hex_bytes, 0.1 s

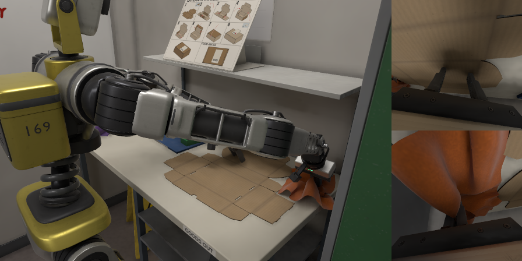R 411 523 798, 37 86 36, -70 0 71, 2. L 173 532 1004, 44 88 20, -41 0 91, 50. Base. Camera 550, 0 39 92, 100 0 0

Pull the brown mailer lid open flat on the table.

7E47AB807800800800FBA8008008008008008008B4800800800
